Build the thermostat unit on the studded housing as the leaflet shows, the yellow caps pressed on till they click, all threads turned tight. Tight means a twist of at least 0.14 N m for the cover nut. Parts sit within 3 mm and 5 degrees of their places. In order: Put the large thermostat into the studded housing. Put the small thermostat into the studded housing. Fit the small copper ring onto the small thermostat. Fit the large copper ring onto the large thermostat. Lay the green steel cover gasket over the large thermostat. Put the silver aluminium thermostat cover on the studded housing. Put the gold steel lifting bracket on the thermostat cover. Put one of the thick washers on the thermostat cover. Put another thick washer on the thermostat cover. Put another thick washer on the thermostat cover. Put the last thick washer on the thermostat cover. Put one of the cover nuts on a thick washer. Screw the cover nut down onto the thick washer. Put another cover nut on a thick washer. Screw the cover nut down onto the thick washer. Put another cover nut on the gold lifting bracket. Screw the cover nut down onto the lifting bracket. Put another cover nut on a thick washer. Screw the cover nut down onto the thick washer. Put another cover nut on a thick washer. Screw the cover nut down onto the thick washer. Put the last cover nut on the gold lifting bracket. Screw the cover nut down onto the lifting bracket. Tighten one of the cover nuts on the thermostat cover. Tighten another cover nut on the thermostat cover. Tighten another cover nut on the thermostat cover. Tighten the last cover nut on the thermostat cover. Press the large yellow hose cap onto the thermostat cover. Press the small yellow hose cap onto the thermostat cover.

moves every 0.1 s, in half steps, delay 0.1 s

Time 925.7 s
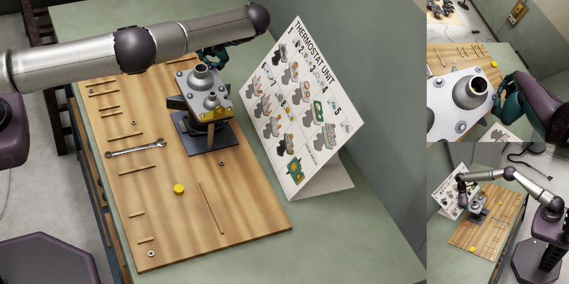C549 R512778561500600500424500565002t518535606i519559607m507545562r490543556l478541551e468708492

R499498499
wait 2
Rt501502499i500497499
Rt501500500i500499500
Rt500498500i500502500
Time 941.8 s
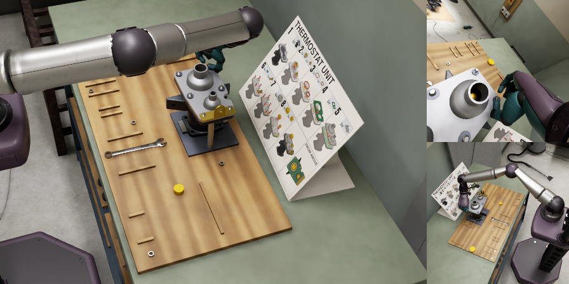C549 R510779562501600500432500573010t517529607i518564608m507544574r490540566l478539559e468705488

R525500479t501502499
R524500498t500501500
R519500518
R520498522
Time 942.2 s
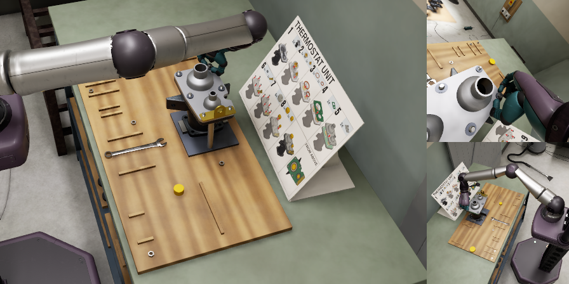C549 R513779560500600501431500573009t518531606i518566608m507544574r490540566l478539559e468707488

R515500517t500499500i500497499
hold
Ri500499500
hold
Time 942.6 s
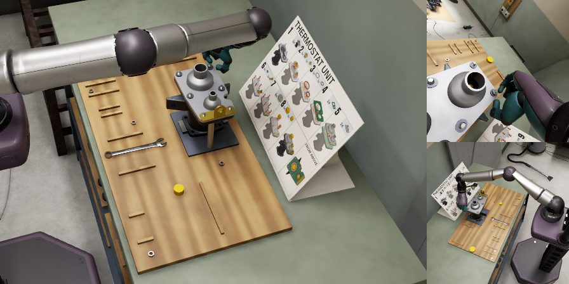C549 R515780562500600500431500573009t518530606i518563608m507544574r490540566l478539559e468709492

hold
R485498508
R474498514499500499500
R469496509
R474498498
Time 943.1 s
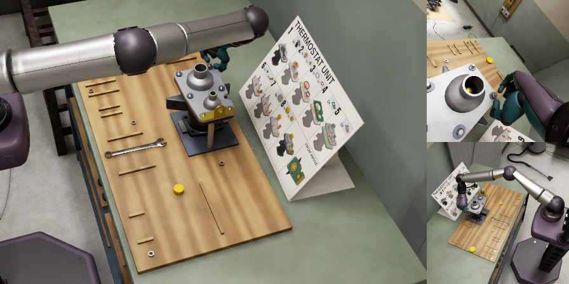C549 R512780564501600500431501573010t518529607i518563608m507544574r490540566l478539559e468707491

R476498488t500501500
R474500484
R491498475t501502499
R510500469
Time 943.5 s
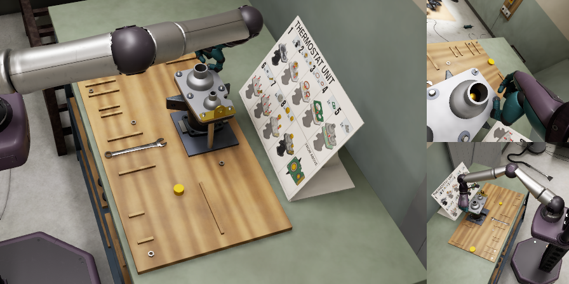C549 R509779561501600500431501573010t517529607i518563608m507544574r490540566l478539559e467704487

R525500479t501502499
R525500496
R522500512t500499500
R525500518500500500500t500499500
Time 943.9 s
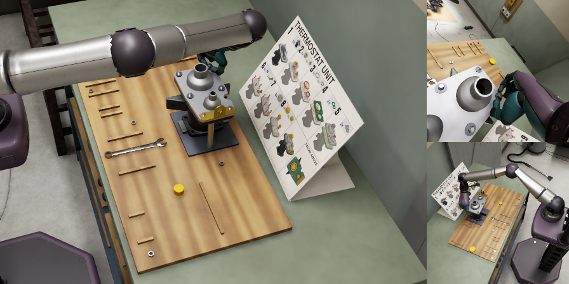C549 R512779560501600500431500573009t518531606i518565608m507544574r490540566l478539559e468706487

R504500525
R481500529e500506514
R468498519e498492493
R472496498
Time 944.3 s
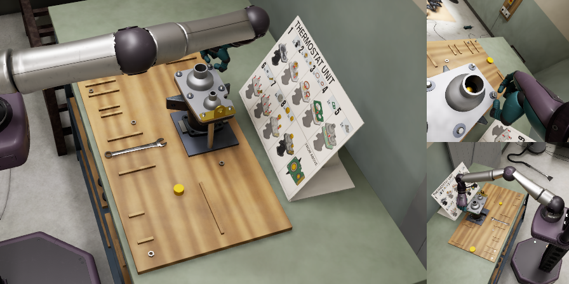C549 R512780564500600500431501573010t517529606i518563608m507544574r490540566l478539559e468708492

R474498484t500501500
R473498480
R489498473t503502499
R510498469
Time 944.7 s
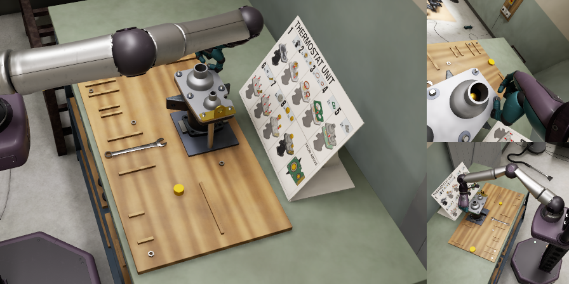C549 R509779561501600500431501573010t517529607i518563608m507544574r490540566l478539559e467705487

R523500481t502502499
R524500498t500501500
R523500513t499500500
R525500518i500499500
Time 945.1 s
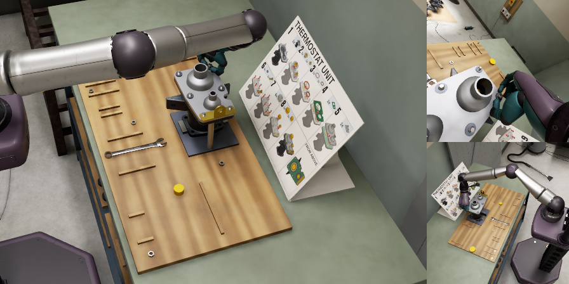C549 R513779560500600500431500572009t518531606i518565608m507544574r490540566l478539559e468707489

R506500525i500498499
R481500529t500499500
R468496519
R470496499
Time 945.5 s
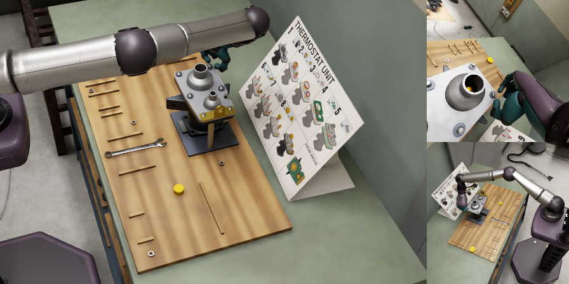C549 R512780564500600500431500573010t517530606i518564608m507544574r490540566l478539559e468708492

R474498484
R474498481
R489498473t502502499
R510500469
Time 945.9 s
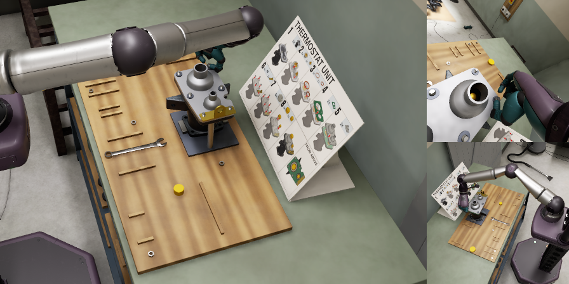C549 R510779561501600500431500573010t517529607i518564608m507544574r490540566l478539559e467705487

R522500480
R524500498
R519500518
R518498522
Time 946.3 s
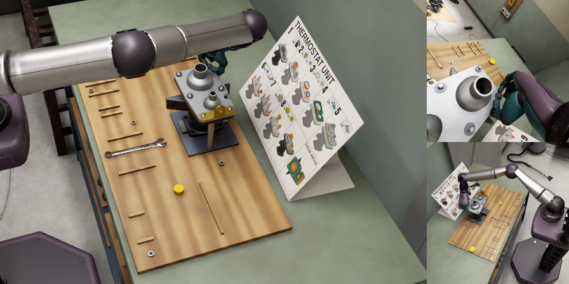C549 R512779560500600500431500573009t518531606i517565608m507544574r490540566l478539559e468706487

R513498515
Rt499500500
hold
hold
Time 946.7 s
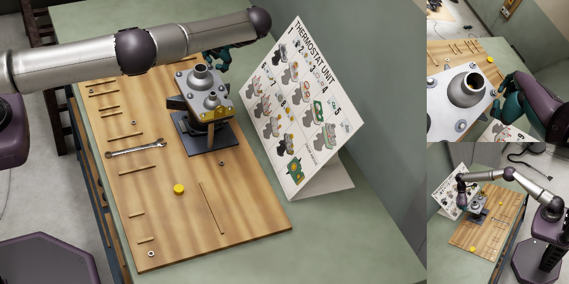C549 R515779562500600500431500573008t517531606i518564608m507544574r490540566l478539559e468709492

hold
R497458500500502500500t500498500i500501500
R500422494500504500500
R506396467500510500500
R512406429500516500500
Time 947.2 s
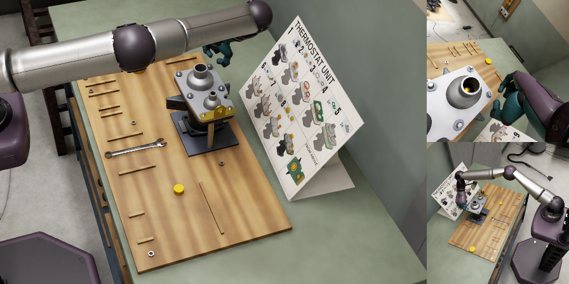C549 R515772562500600500432500573010t517529606i518565608m507544574r490540566l478539559e467706492

R523434385500522500500e490454403
R531466351500524500500e488466384
R537488329500526500500
R539496322501528501500
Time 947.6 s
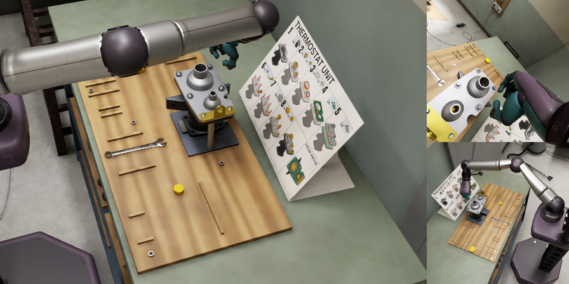C549 R519762544501600500441501581011t517529606i518565608m507544574r490540566l478539559e465697479

R537498321501530501500
R536504322500532500500
R535528332500532500500
R531562351500532500500
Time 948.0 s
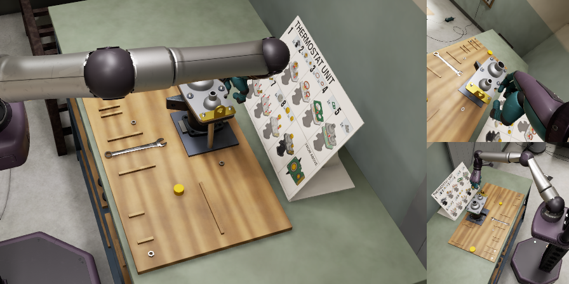C549 R526762514501600500456500590011t517529606i518565608m507544574r490540566l478539559e461694460

R522608395500532500500
R512644440500530500500
R501670482499530499500e510578469
R495674509499528499500
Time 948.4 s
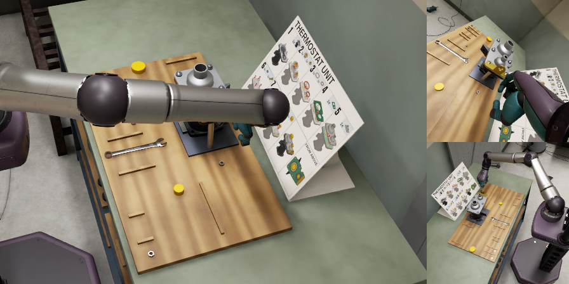C549 R530784497500600500475500597011t517529606i518565608m507544574r490540566l478539559e460704448

R481660540499524499500
R471638566499520499500
R467614576501514499500
R471592566501510499500
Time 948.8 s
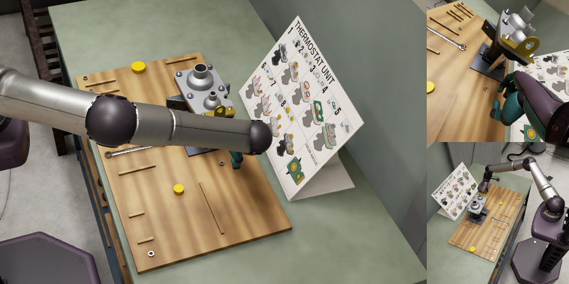C549 R526809505500600500488500599011t517529606i518565608m507544574r490540566l478539559e462715448

R480558542501506499500
hold
R495508506
hold
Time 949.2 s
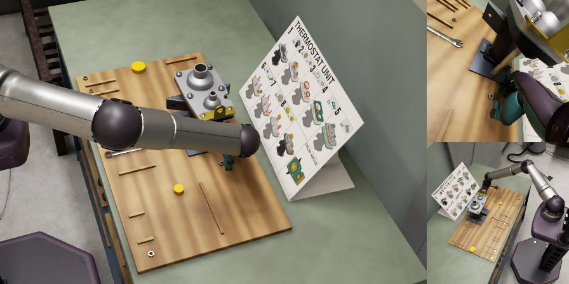C549 R524816510500600500490500600011t517529606i518565608m507544574r490540566l478539559e463718449

hold
hold
R492510500500506500500
R486524500499510499500
R484532499
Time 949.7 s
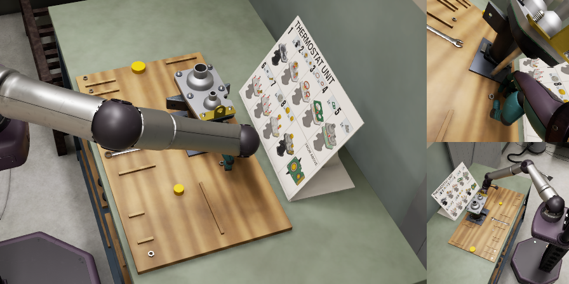C549 R524817511500600500492500600011t517529606i518565608m507544574r490540566l478539559e463719449

R489530500500506500500
R494520500
hold
hold
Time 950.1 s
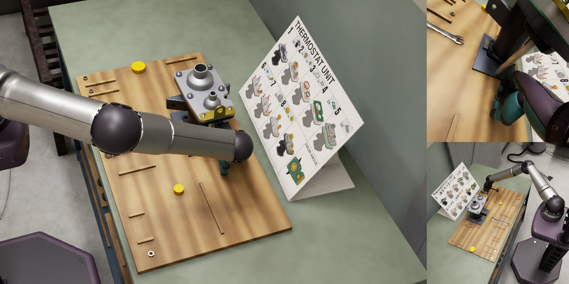C549 R522822511500600500495500600011t517529606i518564607m507544574r490540566l478539559e463721448

Rt500505501i500496501
hold
Rt500504500i500496501
Rt500502500i500495500
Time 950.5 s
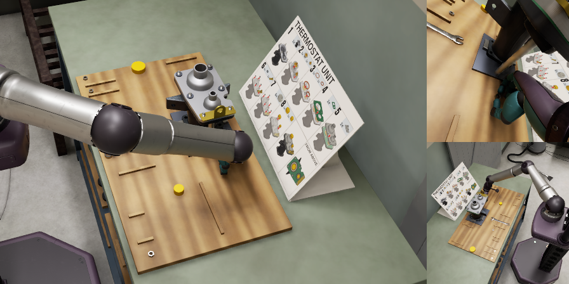C549 R522822511500600500496500600005t517533607i518562608m507544574r490540566l478539559e463721448

Rt500502500i500495500
hold
Rt500499499i500499499
Rt501501498i501497498m500499498r500500498l501500499
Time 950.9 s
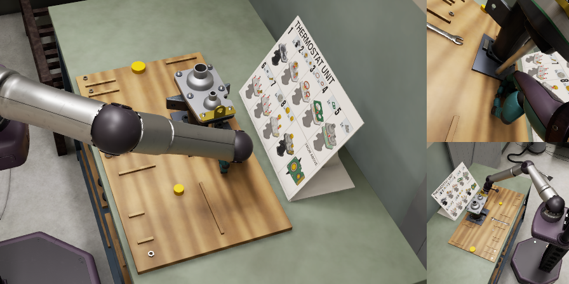C549 R522822511500600500496500600003t517534607i518560608m507544574r490540566l478539559e463721448

Rt501503497i501495497m500500497r500500497l501500497
Ri501496498
Rt500504499i500495499m500500497r500500497
Ri501495499m500500497r500500497l500500498
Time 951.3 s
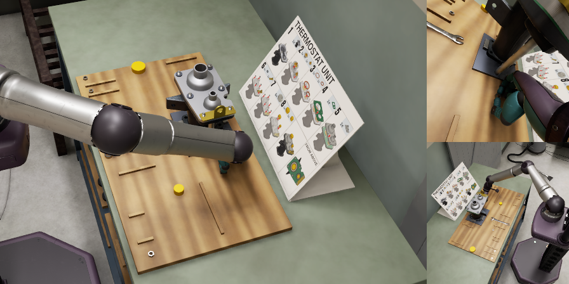C549 R522822511500600500496500600002t518534605i518559607m507544570r490540563l479539556e463721448

Rm500500497l500500498
Ri501495498m500500497r500500497l500501498
Rm500500497l500501498
Rt500504498m500500497r500501497l500501498
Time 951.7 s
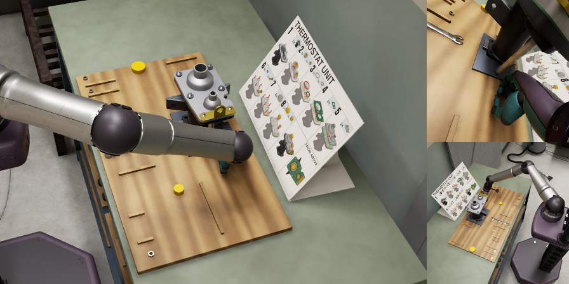C549 R522822511500600500496500600002t518535606i519559607m507544567r490540560l479540554e463721448

hold
Rm500501497l500501498
Ri501494498r499501498
R498490493
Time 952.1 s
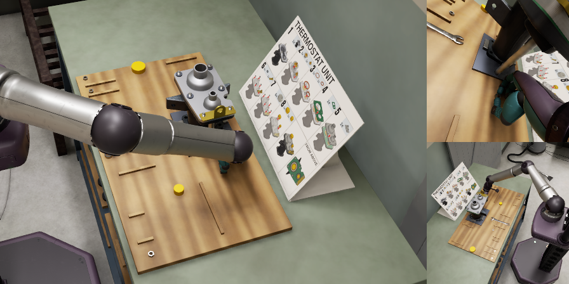C549 R522822511500600500496500600002t518535606i518559607m507545563r490541557l478541552e463721448

R502472483
R512450464r500502499
R522430444
R525408433
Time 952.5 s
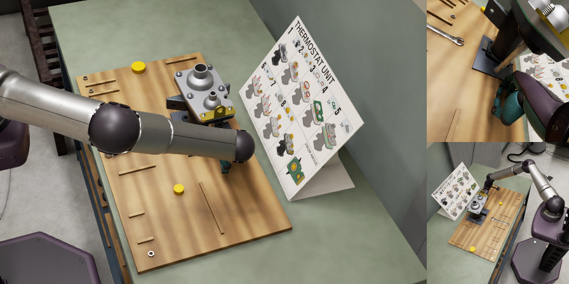C549 R524816506500600500495500600003t517534606i519558608m507545563r490543556l478541551e462717446

R524382434
R517358453
R509342473
R501336493499498501500
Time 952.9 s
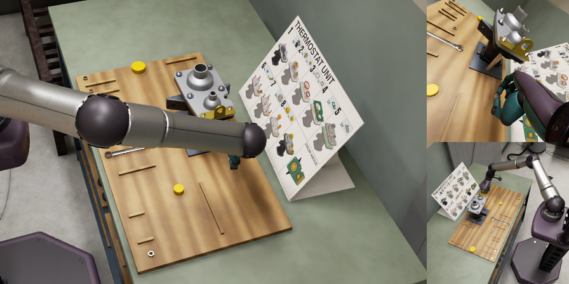C549 R527795497501600500495500600003t517534606i519558608m507545563r490543556l478541551e457705442

R497334503499496501500
R492344529e476424516
R486364564500494500500
R478400605500494500500
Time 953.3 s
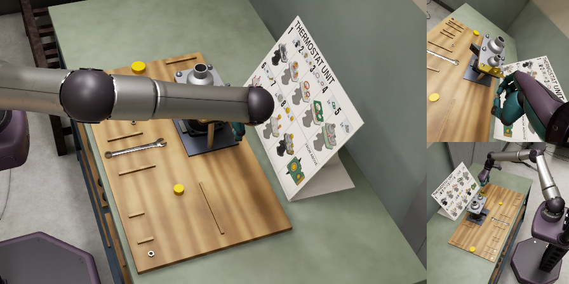C549 R527769500500600500494500600003t517534606i519558608m507545563r490543556l478541551e453691444

R473442637500494500500
R469474655500494500500
R468494662500494500500
R470512648500494500500
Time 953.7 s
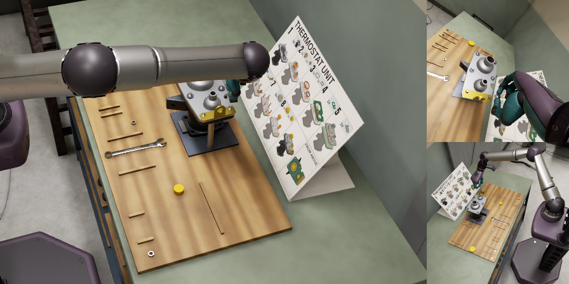C549 R523762524500600499490501599003t517534606i519558608m507545563r490543556l478541551e455685455

R475538622
R481564581
R490580543500498500500
R495572514
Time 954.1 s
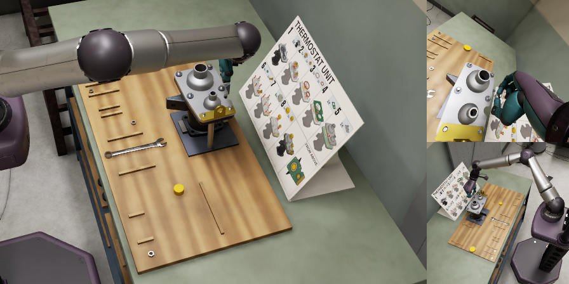C549 R520768540500600499488501599003t517534606i519558608m507545563r490543556l478541551e459687463

R499546501501498499500
hold
hold
hold
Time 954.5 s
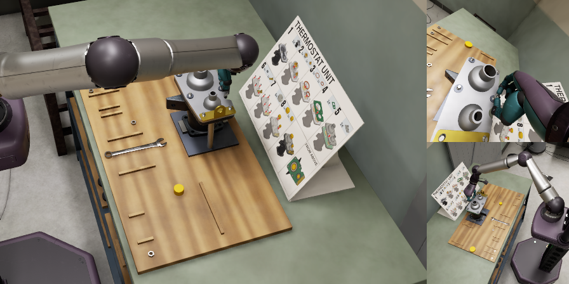C549 R520776541500600500487500599003t517534606i519558608m507545563r490543556l478541551e461692464

hold
R499500499
R497502497501502501500
hold
R497504497
R499504499
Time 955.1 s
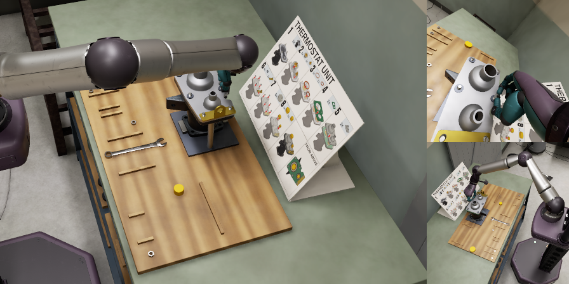C549 R520777541500600500488500599003t517534606i519558608m507545563r490543556l478541551e461693464

R499506499
R499506499
R499506499
hold
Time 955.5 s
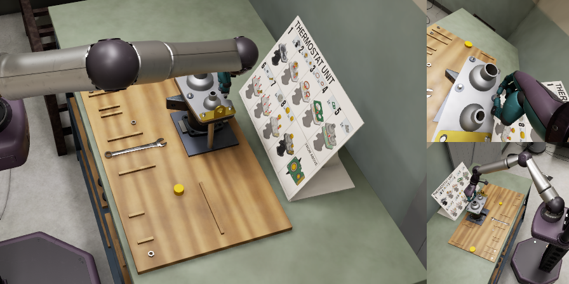C549 R520778541500600500488500599003t517534606i519558608m507545563r490543556l478541551e462693464

hold
Rt501504499i501494496
hold
hold
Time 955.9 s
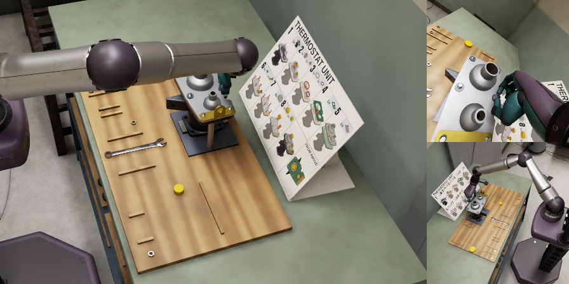C549 R520778541500600500488500599003t517534606i518558608m507545563r490543556l478541551e462694464

Rt500502499i500497498
Rt500500499i500500501
Rt500498500i500503501
Rt500495501i500505500
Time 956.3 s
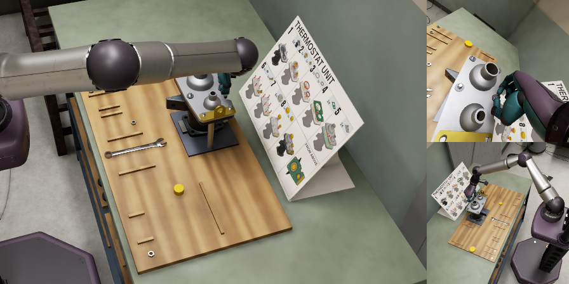C549 R520778541500600500488500599003t518534606i518558608m507545563r490543556l478541551e462694464

Rt500496500
Rt500499500m500499502r500499502l500499502
Rm500499506r500498504
Ri499501500r500497505l501498505
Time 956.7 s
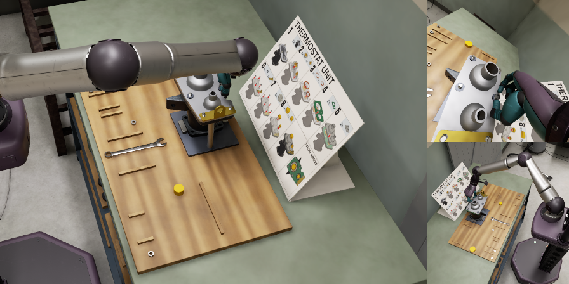C549 R520778541500600500488500599009t518530606i518563608m507545563r490543556l478541551e462694464

R496502504500494500500m500500506r500499506l501499503
R495506511499482499500m499500506
R489508514499476499500r500500504l500500502
R481506515
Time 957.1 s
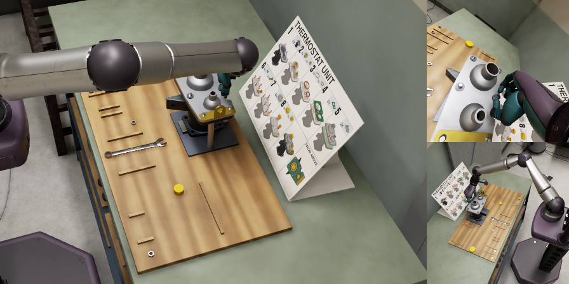C549 R520779541500600500485500599008t518531606i518564608m507544571r490541563l479539556e462694465

R480502498r500500502
R488500475m500500501r500500501l500500502
R502498466
R516498477
